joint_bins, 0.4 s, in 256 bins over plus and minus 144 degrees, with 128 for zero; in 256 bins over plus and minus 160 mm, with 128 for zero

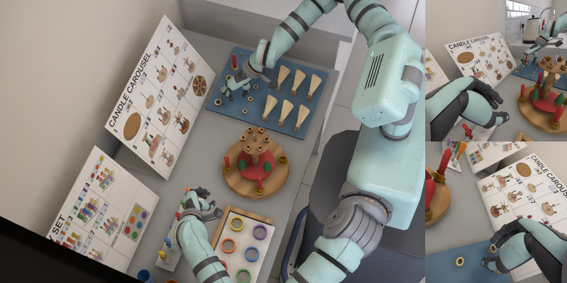R joints 63 67 -79 111 61 -45 54, 484 -190 893, 1 -1 -100, 84 55 1, 29, tips 13 18 105, 18 60 105, 3 60 105. L joints 35 73 -36 110 125 -57 21, 424 198 991, -34 -51 -79, -84 55 1, 16, tips 13 -25 105, 18 -54 105, 3 -53 105. Torso joints 288. Base. Camera 105 699 2453, 23 -41 -89, -93 -35 -8

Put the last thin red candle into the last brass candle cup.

130 133 127 118 137 133 122 93 128 128 128 128 128 128 128 128 128 128 128 128 128 128 128 128 52 128 128 128 128 128 128 128 128 128 129 128 128 128
